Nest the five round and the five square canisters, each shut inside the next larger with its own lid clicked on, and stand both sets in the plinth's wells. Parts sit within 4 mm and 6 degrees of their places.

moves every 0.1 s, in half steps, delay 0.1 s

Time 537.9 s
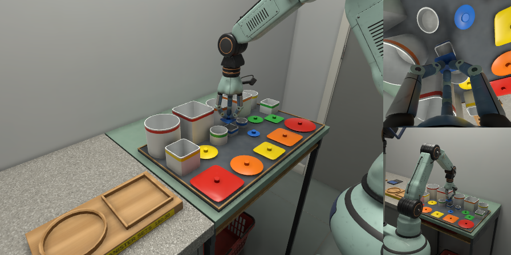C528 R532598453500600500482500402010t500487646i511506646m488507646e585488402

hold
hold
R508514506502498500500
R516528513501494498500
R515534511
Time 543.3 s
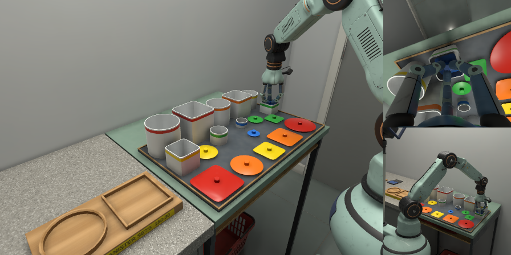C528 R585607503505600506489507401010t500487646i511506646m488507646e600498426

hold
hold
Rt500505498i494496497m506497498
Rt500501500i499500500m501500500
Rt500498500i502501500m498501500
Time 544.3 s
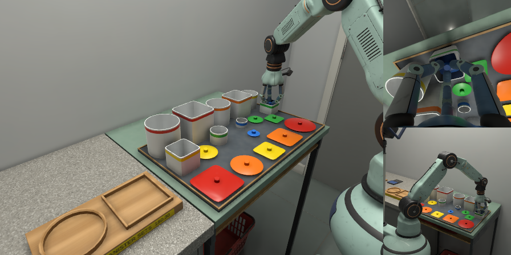C528 R585607503505600507489507401014t500485647i513507646m487508646e600498427

hold
hold
R500488500t500498499i503502500m496503500
R500476498500502500500m496503501
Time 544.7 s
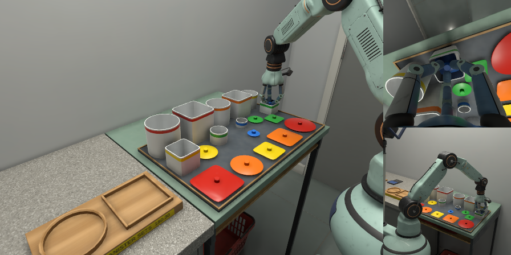C528 R585607503505600507489507401015t500485647i513507646m486508645e600498427

R496468484498512500500t500498500i503502500m498501501
R492470469497522503500t500498501m500500501
R492476459497530505500
R490484453497534505500
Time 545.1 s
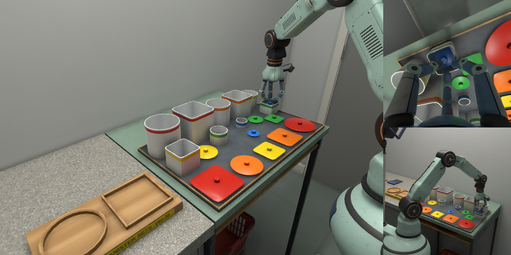C528 R584601499504600505480506402022t500482646i517509646m483510647e601495423

R490490451497536503500
R488496452495536503500
R488510453495534505500
R491526457497532505500
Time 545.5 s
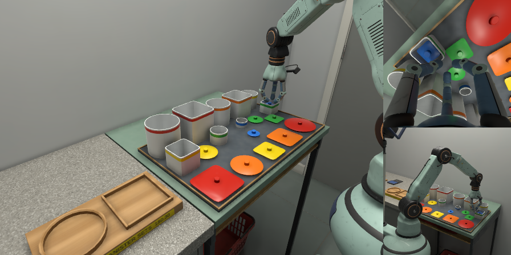C528 R582599487502600502452502412022t500481647i517510646m483510647e601489415

R495536470497522503500
R496538484
R497526495
R500510498
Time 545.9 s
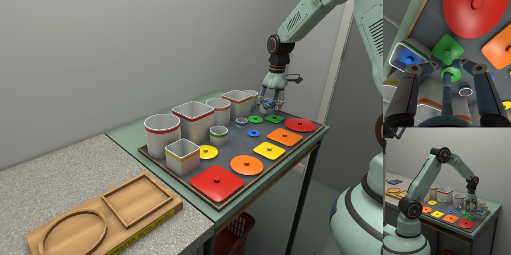C528 R580606482500600500441500419022t500481647i517510646m483510647e601490416

R500502500
hold
hold
hold
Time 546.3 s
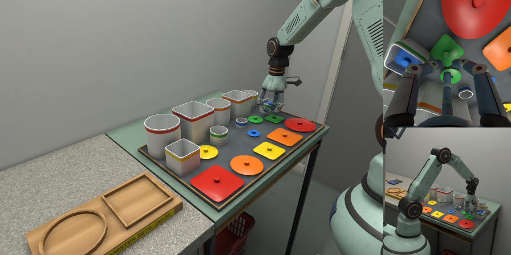C528 R580607482500600500441500419022t500481647i517510646m483510647e600490416

hold
R518510498
R531522499
R524530498
R508530500
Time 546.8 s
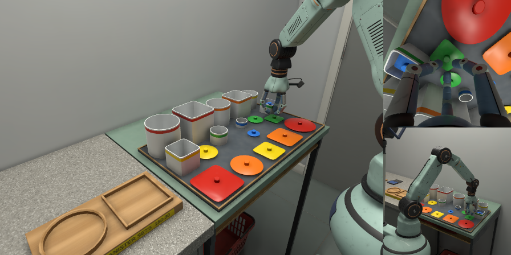C528 R584609482500600500441500419022t500481647i517510646m483510647e601491417

R502520500500502500500
R500506500
hold
hold
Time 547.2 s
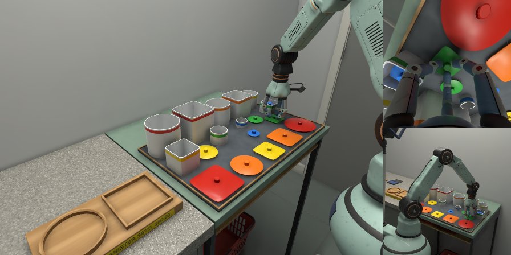C528 R585614482500600500440500420022t500481647i517510646m483510647e601492419

Rt500505500i496498500m504497500
hold
Rt500505500i496498500m505497500
Rt500505500i496498500m505497500
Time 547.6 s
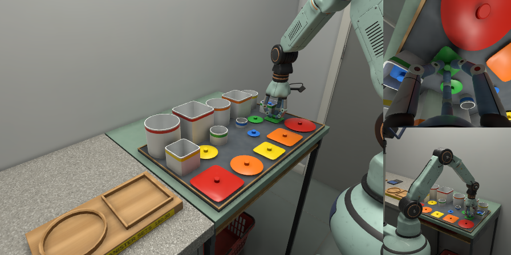C528 R585613482500600500440500420015t500486647i514508646m486508647e601492419

Rt500501500i496498500m501500500
Rt500503499i497498499m504498498
Rt500506497i493496496m509495495
Rt500508496i492495495m510494494
R500498500
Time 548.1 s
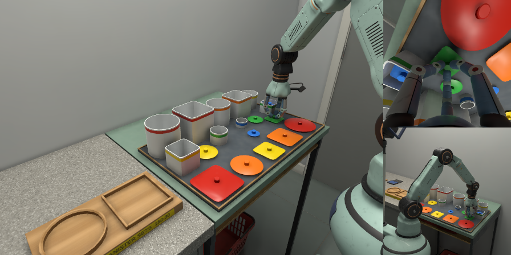C528 R585613482500600500440500420012t500487647i513507647m488507647e601492419

R500480500
R500458500
R500434502
R498420509
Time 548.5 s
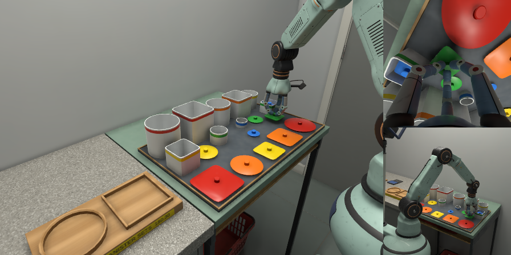C528 R585607482500600500440500420011t500488647i512507646m488507647e602489415

R495432528
R493456547t500508495i490494494m510494494
R490486568t500509495i489494493m512493493
R487508580t500507497i492496496m508495496
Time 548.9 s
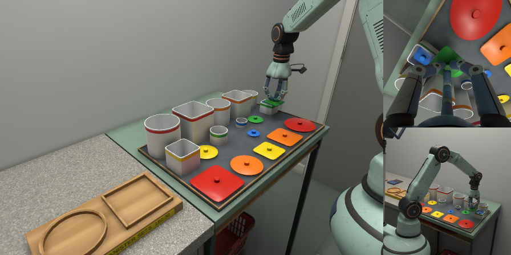C528 R583594489500600500440500420011t500488646i512507646m488507646e603490417

R488516569
R493514545t500508497i491495496m510494495
R495506522t500507497i492495496m509495496
R498502507
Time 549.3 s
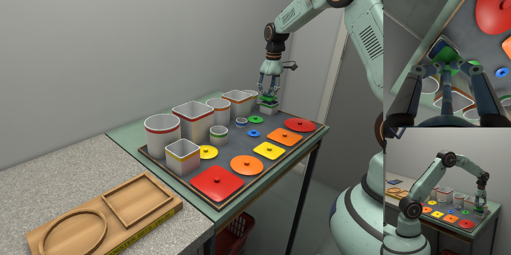C528 R581597501500600499440500420011t500488647i512507646m488507647e601497425

Rm509494495
hold
hold
hold
